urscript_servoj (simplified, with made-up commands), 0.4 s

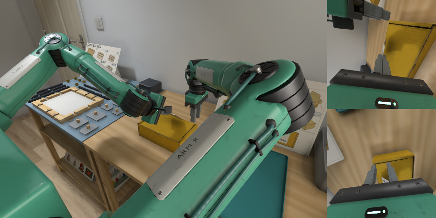R joints 117 19 -123 75 -59 77 -43, 688 -119 137, 0 -1 -100, -100 2 0, 29. L joints 114 16 -111 113 51 -76 17, 624 -13 160, 81 -2 -58, -58 1 -81, 0. Torso joints 477. Base. Camera 118 -372 562, 68 50 -53, 58 -81 -2
right: servoj([2.0482, 0.3261, -2.1388, 1.3157, -1.0288, 1.3410, -0.7555])
right: rq_move(188)
left: servoj([1.9959, 0.2717, -1.9388, 1.9671, 0.8823, -1.3302, 0.2922])
left: rq_move(255)
set_torso([0.477])
set_base([0.000, 0.000, 0.0000])

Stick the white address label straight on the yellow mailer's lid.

right: servoj([2.0330, 0.2713, -2.1229, 1.3030, -1.0260, 1.3335, -0.7109])
left: servoj([1.9494, 0.2620, -1.9654, 2.0105, 0.8191, -1.3655, 0.3628])
set_base([0.000, 0.000, 0.0001])
